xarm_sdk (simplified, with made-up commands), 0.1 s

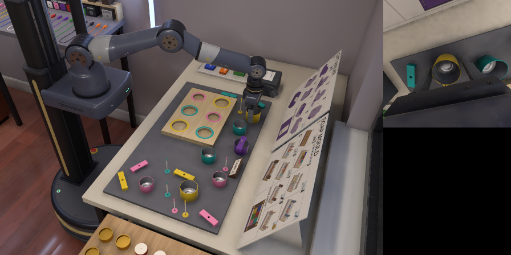R 723 181 43, 6 0 -100, 0 -100 0, 75. Base. Camera 915 -949 971, -29 69 -67, 92 38 0
arm.set_servo_cartesian([723.2, 181.5, 42.5, -179.8, -3.2, 0.0])
arm.set_gripper_position(582)
base.move(0.0, 0.0, 0.0)

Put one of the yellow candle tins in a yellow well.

arm.set_servo_cartesian([723.3, 181.9, 42.6, -179.8, -3.2, 0.0])
arm.set_gripper_position(447)
base.move(0.0, 0.1, 0.0)
